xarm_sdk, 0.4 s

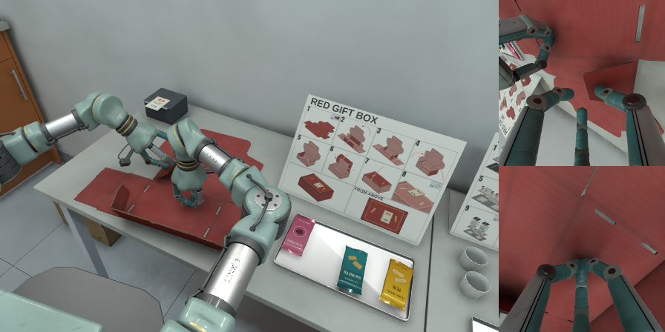R 556 -35 16, 1 0 -100, -100 1 -1, 0, tips 0 -7 145, 5 2 146, -5 2 146. L 649 67 72, 21 -64 -74, -23 70 -68, 35, tips 0 32 149, 20 -11 147, -20 -11 147. Base. Camera -19 -334 746, 72 17 -67, 28 -96 6
right.set_servo_cartesian([556.2, -35.3, 16.4, -179.5, 0.2, -90.6])
right.set_gripper_position(0)
right.move_thumb(0.0, -6.7, 145.3)
right.move_index(5.0, 1.5, 145.5)
right.move_middle(-4.7, 1.7, 145.5)
left.set_servo_cartesian([649.2, 66.8, 72.3, -137.4, 0.2, -161.8])
left.set_gripper_position(212)
left.move_thumb(0.0, 31.6, 148.8)
left.move_index(19.6, -11.1, 146.8)
left.move_middle(-20.0, -11.3, 146.8)
base.move(0.0, 0.0, 0.0)

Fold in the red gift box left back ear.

right.set_servo_cartesian([555.8, -36.3, 0.3, -179.8, -0.1, -90.5])
right.set_gripper_position(289)
right.move_thumb(0.0, 23.3, 123.3)
right.move_index(-32.1, -18.5, 109.4)
right.move_middle(32.2, -18.3, 109.4)
left.set_servo_cartesian([649.1, 52.6, 53.9, -140.5, 0.1, -161.8])
left.set_gripper_position(201)
left.move_thumb(0.0, 28.1, 148.1)
left.move_index(19.9, -11.2, 147.0)
left.move_middle(-20.2, -11.6, 147.0)
base.move(0.0, 0.1, 0.0)
